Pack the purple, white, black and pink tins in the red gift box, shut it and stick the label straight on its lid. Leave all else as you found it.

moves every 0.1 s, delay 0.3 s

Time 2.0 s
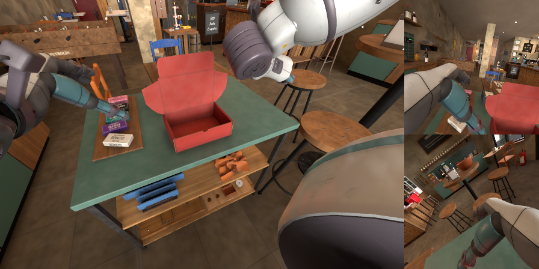C544 R553553381502550586598517488119t521486652i530630654m506630655e610458318 L442543325529565571569537438119t521513652i530370654m506370654e379595214 E455544

hold
R500498500 L500498500e505504503
R500492500e507500502 L500492500e515509508
R501485500e511498504 L501485500e522509511
R501480500e511493504 L501479500e523503511
R501475500e510489501 L501474500e522497512
R500472500e509486499 L500472500e520492513
R499475500501500501500e507485500 L500475499e516490509
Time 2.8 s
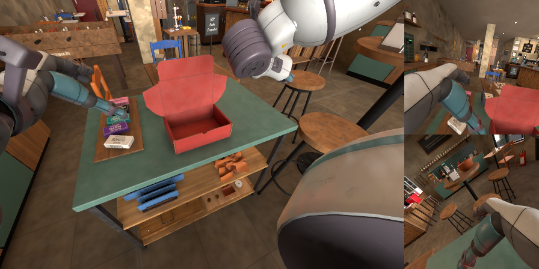C544 R552552381502550586598517488119t521486652i530630654m506630655e612462319 L442542326529565570569537438119t521513652i530370654m506370654e384602218 E455544

R500479500e505486502 L500478500501500501500e513489505
R500480500e504486502 L500479500e512488504
R500479500e504485502 L500479500e512487504
R500478500e504485502 L500479500e513486505
R500479500e503485502 L500479500e512486504
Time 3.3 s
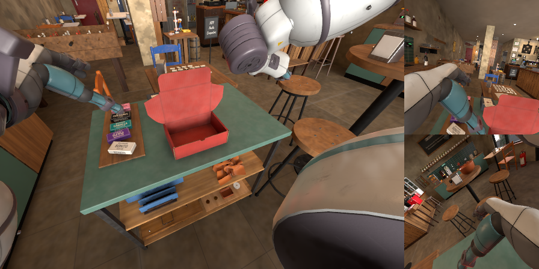C544 R550551383501550587598518488119t521486652i530630654m506630655e614466321 L440540328529564571569538438119t521513652i530370654m506370654e391609225 E455544

R500480500e503485502 L500480500e512486504
R500480500e503485503 L500481500e513487503
R500480500e503485504 L500481501e515487503
R500482500e502486505 L500482501e517489501
R500488500499500499500e500488508 L500488500e519493498
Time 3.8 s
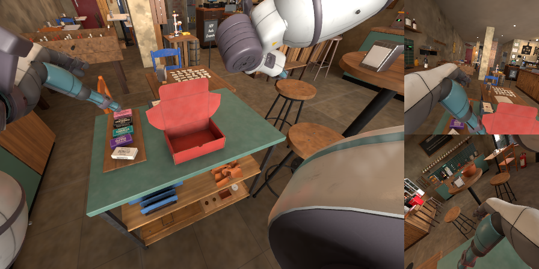C544 R548551385501550587598518488119t521486652i530630654m506630655e614470324 L438540330529564571569538438119t521513652i530370654m506370654e396614229 E455544

R500495501e500495507 L499496500499499499500e519501500
R499500501 L499501501e513505502
L500501501500500500500e505503503
hold
hold
